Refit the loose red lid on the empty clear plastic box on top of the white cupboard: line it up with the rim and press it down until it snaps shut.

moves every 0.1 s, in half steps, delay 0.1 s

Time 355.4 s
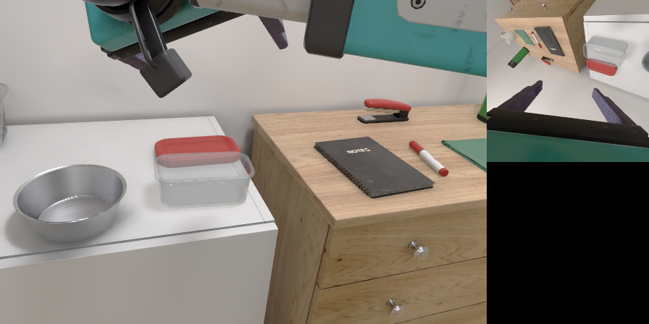C530 R496529369534548581410542513128e496495305

hold
R503508514496504505500
R504518537490512513500
R504526552485518520500
R505528554483520523497
R506528551483522525500
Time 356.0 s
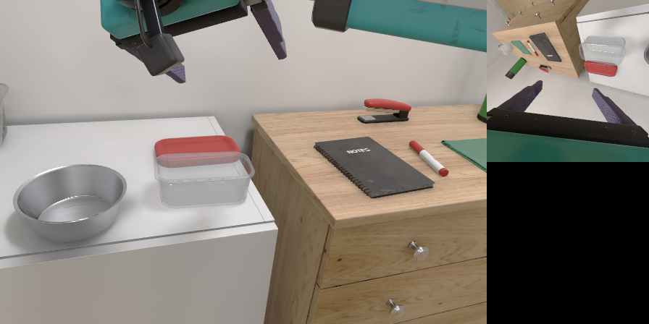C530 R496533377536558573408533519128e495493314

R504526545483524525496
R503524543481522524500
R502524540481522524500
R501522538482522527500
R500522535482522527500
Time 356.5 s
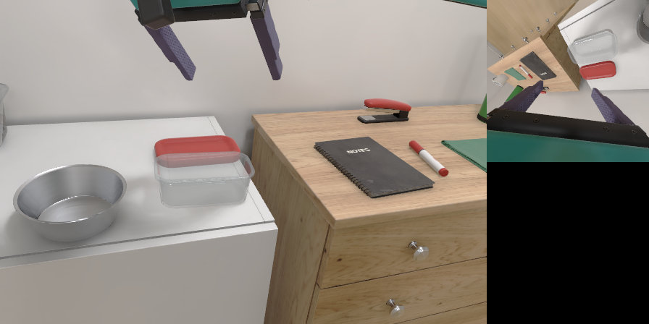C530 R497540389534577554408516534124e495488336

R500520535481522524500
R500518535481522524500
R501518533483522525497
R499520532483522525500
R499520532483524525500
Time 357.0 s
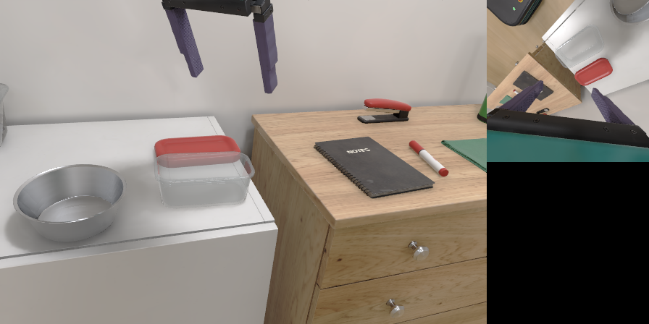C530 R498545398523592533415502552124e500484357

R498518534481524524500
R496518533480522526500
R495518531482522527500
R495520531483522525500
R495522533483522525500
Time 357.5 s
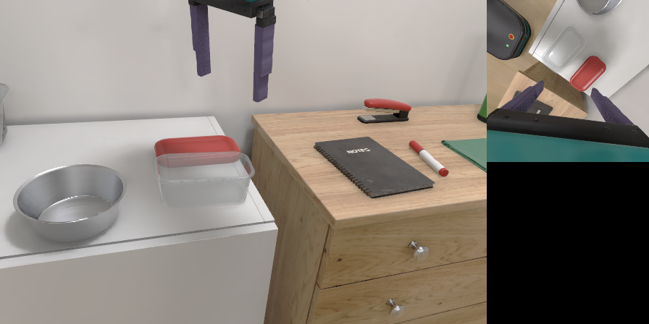C530 R497551408503599511430494571121e510484381

R493526532481522524500
R493526532481522524497
R490528533482522527500
R490530533482524527500
R489534530483524525500
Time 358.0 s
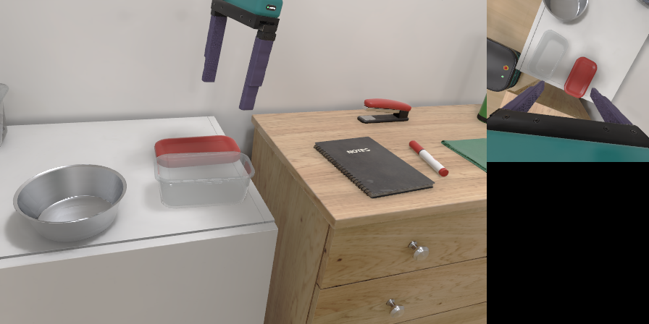C530 R494558416480598495448494585118e522491398

R486536531483522525500
R486542533483522525500
R485546535483522525500
R485550530485518520500
R484550528489512515500
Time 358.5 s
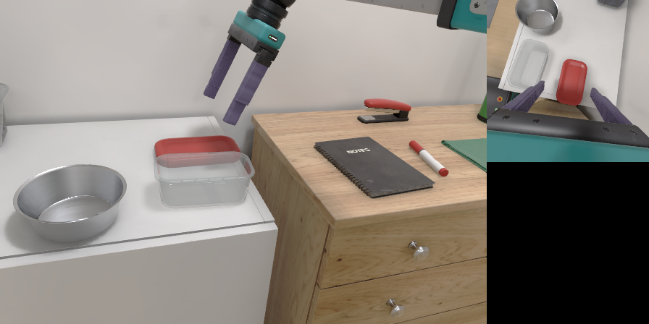C530 R490570425458590486467499594118e531506412

R489536519494508508500
R496516509
hold
hold
R498504499
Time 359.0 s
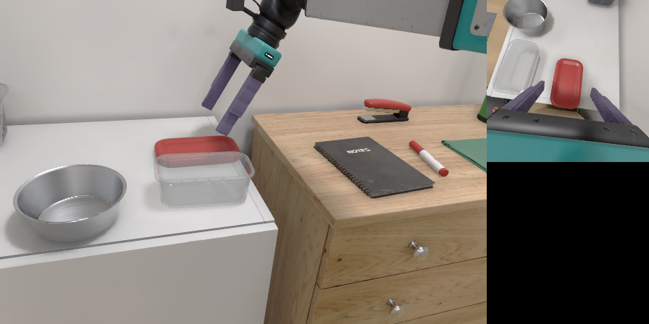C530 R489575427454588485470500595118e532511415

R486524496
R475548491
R469560491500502500500
R471560492
R475550491
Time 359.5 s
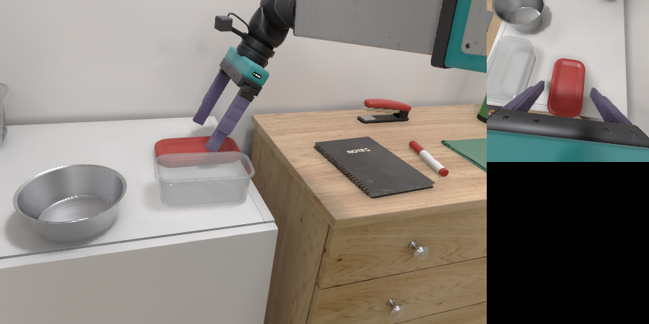C530 R483587426454588486471501596118e527522414

R481538494
R488520497
R496506500
hold
R502500501500500500460
R502500501500500500460
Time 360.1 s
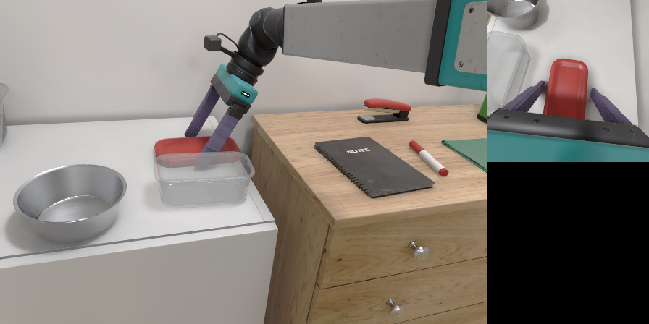C530 R480592425454588486471500596118e524526413

R500498500500500500460
R500498500
hold
R500500500500500500460
R500500500500500500490
R500500500500500500490
R500500500500500500490
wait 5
R501472494
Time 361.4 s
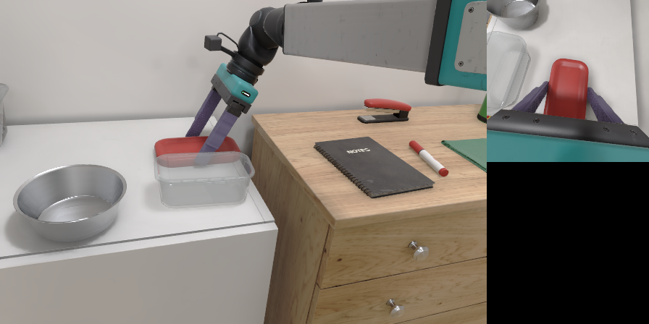C530 R480592425454588486471501596097e524526413

R503440484
R505416469500502500500
R505410452500504500500
R507424433500506500500
R509448419498506499500
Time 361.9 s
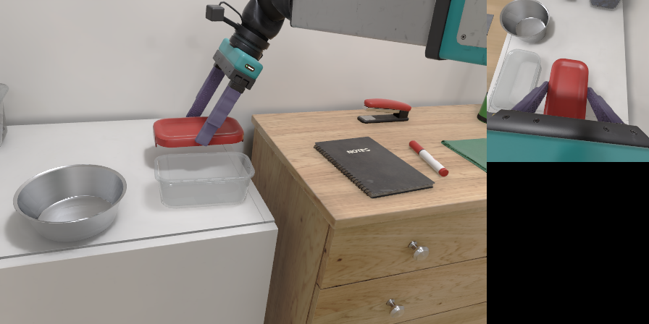C530 R481574417454588487473500596097e526509402

R511478420497504501500
R509498434497502501500
R505504463
R501502487
R500500500500500500500
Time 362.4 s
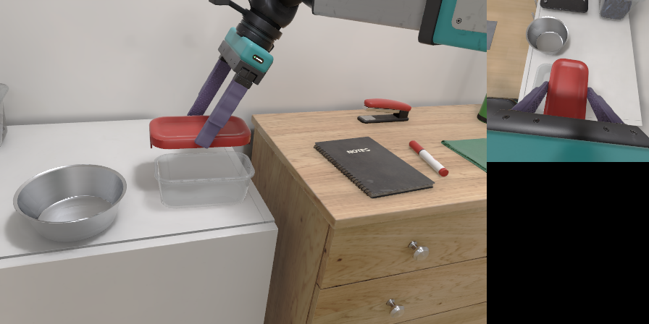C530 R483570401453587488476501597097e529507388

hold
R502500496
R507500479493500501500
R514500463486502503500
R517504455483502504500
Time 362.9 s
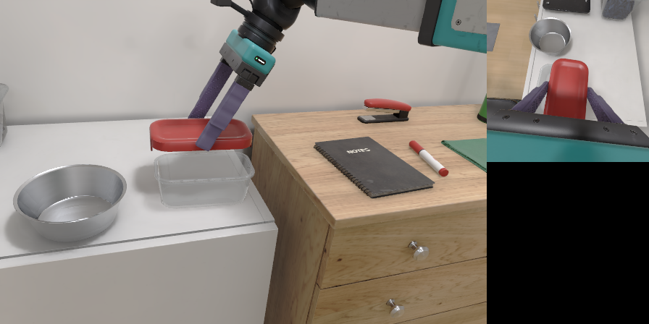C530 R484570398452587485477504597097e530507387

R515508456483500504500
R511514465486500503500
R508520477491500500500
R505522489
R500518496
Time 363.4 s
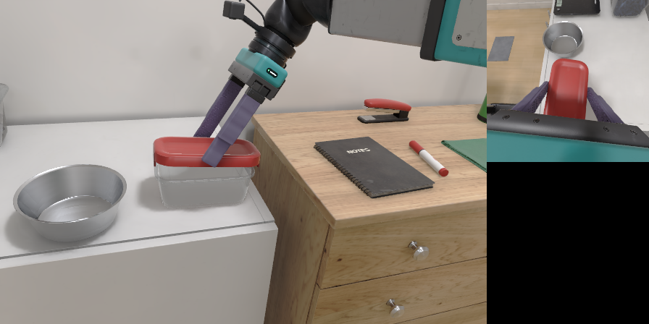C530 R487573389451583476477514596097e535512385

R496510494
R496504489
R496502489
R495502491
R495504491507500499500
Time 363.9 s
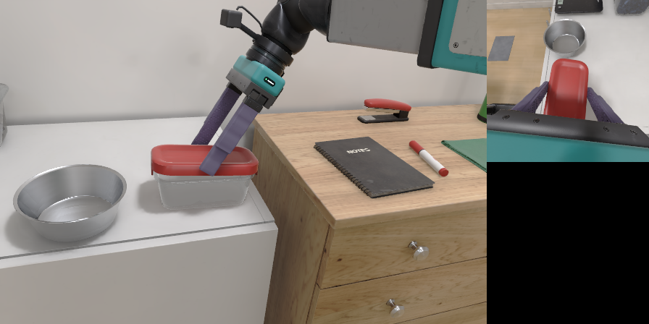C530 R486576387451584476477514596097e534514382

R495508491514500497500
R497508492517500496500
R500508496514500497500
R499506497512500498500
R499506497510500498500
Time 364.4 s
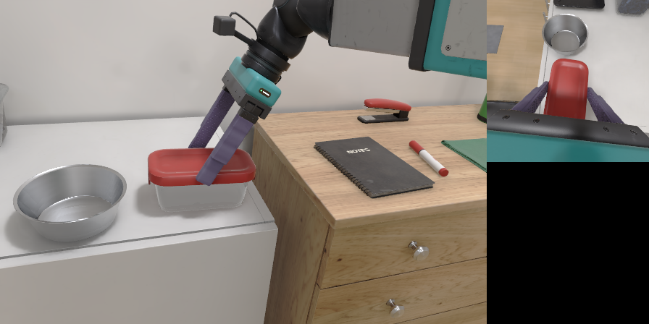C530 R486578385452587486477504597097e533513375

R499506497
R498506499
R499504502
hold
hold
R500506500
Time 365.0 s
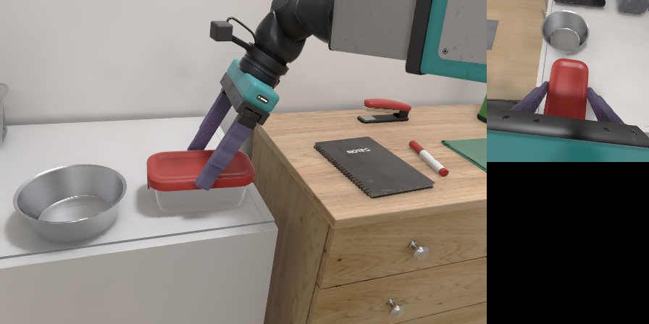C530 R485579385453588489477501597097e532514372

R500510500
R500514500
R500516500
R500518500
R500520500
hold
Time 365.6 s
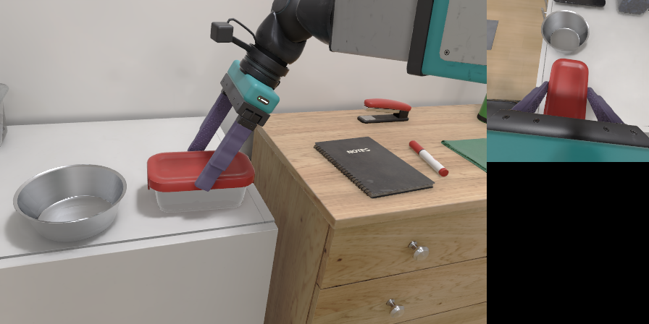C530 R485579385453587489477500597097e532515373

R500518500
R500512500
R500506500
R500504500
hold
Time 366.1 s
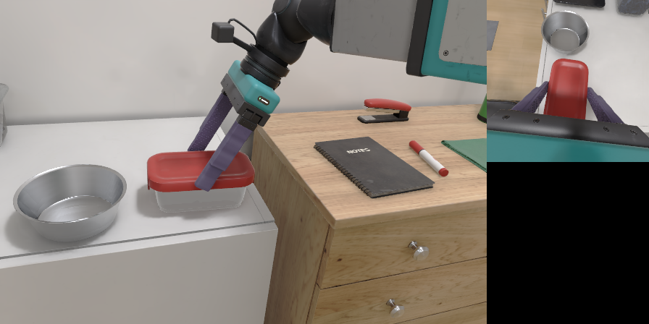C530 R485579385452587489477500597097e533515372

hold
R500500500500500500500
hold
hold
hold
R500500500500500500523
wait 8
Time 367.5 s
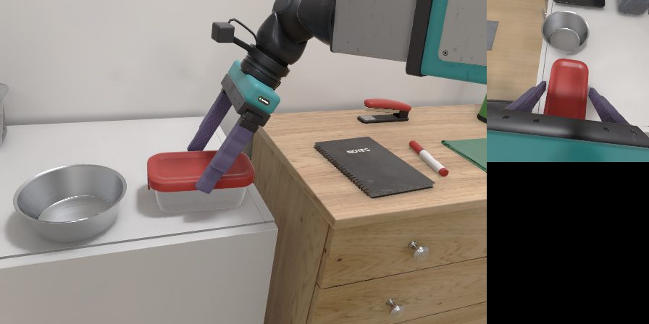C530 R485579385452587489477500597120e533515372

hold
R504492502
R514470504501500498500
R524448506
R532434507
R534428508
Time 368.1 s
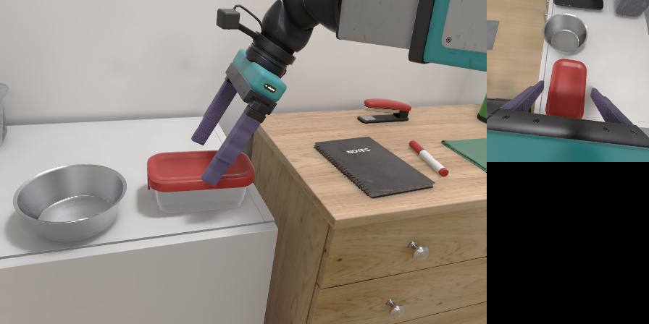C530 R488573385453588489478500597120e535509372

R532428507
R529432508
R525442507
R519458506
R510478502
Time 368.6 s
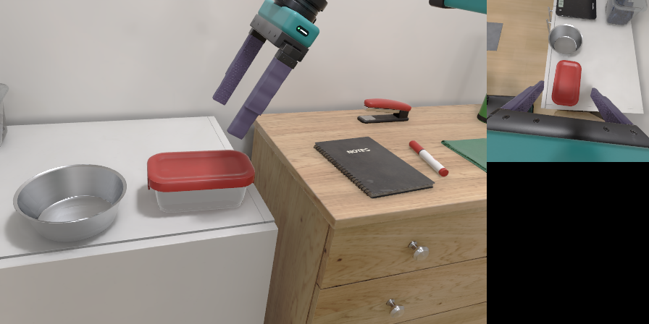C530 R497553388453588489478500597120e543492374

hold
hold
hold
hold
hold
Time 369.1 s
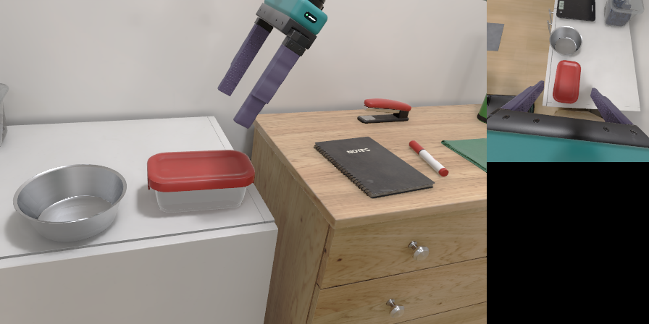C530 R498552388453588489477500597120e543492374

hold
hold
hold
hold
hold
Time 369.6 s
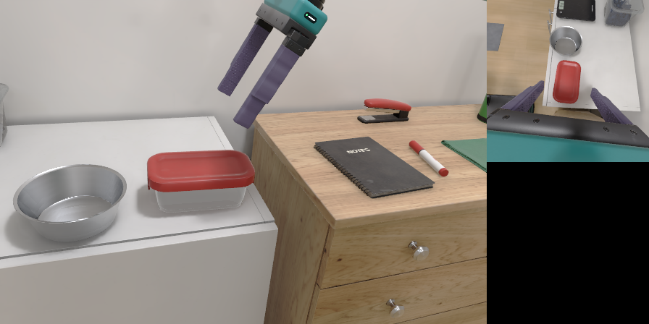C530 R498552388453588489477500597120e543492374

done
